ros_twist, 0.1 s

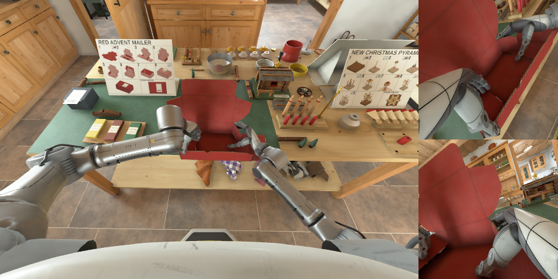R 600 -107 796, 29 84 -46, 94 -18 27, 94, tips 10 -2 134, 24 109 135, 6 107 135, -12 102 131. L 522 79 834, -17 8 -98, -89 41 19, 82, tips 10 0 133, 25 -98 136, 6 -98 136, -11 -97 131. Base. Head 0 54. Camera 123 0 1429, 58 0 -81, 0 -100 0

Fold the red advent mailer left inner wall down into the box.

right_twist: {linear: {x: 0.000, y: 0.000, z: 0.000}, angular: {x: 0.00, y: 0.00, z: 0.00}}
right_gripper: {position: 0.096}
right_thumb: {thumb_x: 0.000, thumb_y: 0.000, thumb_z: 0.000}
right_index: {index_x: 0.000, index_y: 0.000, index_z: 0.000}
right_middle: {middle_x: 0.000, middle_y: 0.000, middle_z: 0.000}
right_ring: {ring_x: 0.000, ring_y: 0.000, ring_z: 0.000}
left_twist: {linear: {x: 0.015, y: 0.008, z: 0.028}, angular: {x: 0.21, y: 0.47, z: -0.45}}
left_gripper: {position: 0.077}
left_thumb: {thumb_x: 0.000, thumb_y: 0.020, thumb_z: 0.000}
left_index: {index_x: 0.000, index_y: 0.000, index_z: 0.000}
left_middle: {middle_x: 0.000, middle_y: 0.000, middle_z: 0.000}
left_ring: {ring_x: 0.001, ring_y: 0.024, ring_z: -0.001}
cmd_vel: {linear: {x: 0.000, y: 0.000}, angular: {z: 0.00}}
head: {pan: 0.00, tilt: 0.00}
